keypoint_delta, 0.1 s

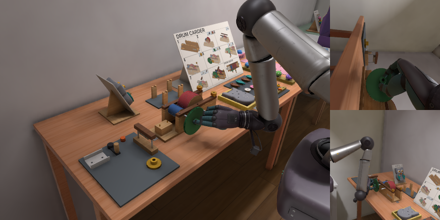R 119 489 728, -78 35 53, -63 -50 -60, 9, tips 16 30 124, 15 63 125, 7 45 63, -10 43 56, -22 42 51. Base. Camera 556, 0 52 86, 100 0 0

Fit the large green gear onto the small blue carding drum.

R490500511495495494506504505t500507498i501492498m500500500r500499500l500500500
